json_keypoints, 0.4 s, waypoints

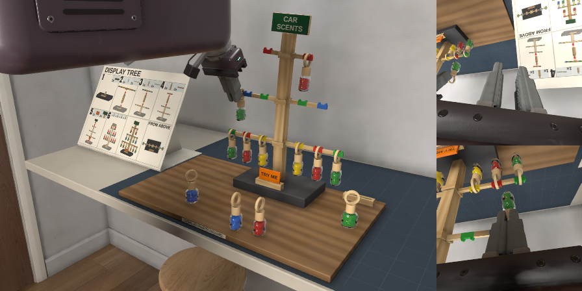R 558 111 246, 49 -1 -87, -1 100 -1, 4. L 453 380 329, 44 -24 -87, 48 88 0, 21. Base. Camera -196 -438 432, 74 59 -32, 62 -78 -1
{"right": {"points": [499.4, 111.5, 350.4, 558.1, 98.6, 245.8, 558.0, 123.0, 245.6]}, "left": {"points": [400.7, 408.7, 432.6, 463.4, 398.2, 328.7, 443.5, 361.8, 328.6]}, "base": [0.0, 0.0, 0.000]}

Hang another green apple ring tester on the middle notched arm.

{"right": {"points": [498.2, 100.9, 354.9, 557.8, 92.3, 250.5, 557.5, 112.6, 250.6]}, "left": {"points": [400.9, 408.6, 432.5, 463.5, 398.2, 328.6, 443.6, 361.8, 328.5]}, "base": [-0.1, 0.1, 0.000]}
